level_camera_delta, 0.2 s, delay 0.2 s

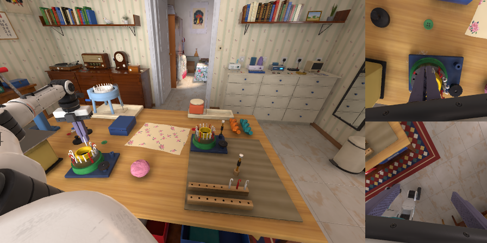R 434 189 -16, 0 100 0, 70 0 -72, 128. L -475 444 559, 0 100 0, 98 0 21, 3. Base. Head 46 32. Camera 572, 0 52 85, 100 0 0

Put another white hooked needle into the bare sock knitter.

R500500500 L500510500500500500497 B500500500 E499500
